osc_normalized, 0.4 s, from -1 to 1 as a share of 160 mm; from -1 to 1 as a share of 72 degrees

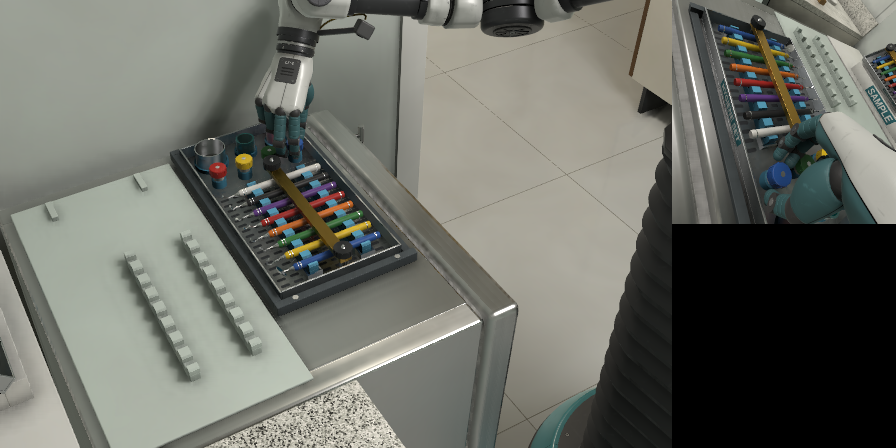R 473 -559 37, 3 1 -100, 76 64 3, 31, tips 15 24 124, 24 70 125, 6 70 126, -10 41 60, -22 40 55. Base. Camera 1054 452 901, -41 -63 -67, -83 55 -1

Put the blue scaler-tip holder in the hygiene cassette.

[0.003, -0.005, 0.055, 0.000, 0.000, 0.000, 0.34, 0.000, 0.000, 0.000, 0.000, 0.000, 0.000, 0.000, 0.000, 0.000, 0.000, 0.002, 0.012, -0.003, 0.000, 0.007, 0.000, 0.000, 0.000]
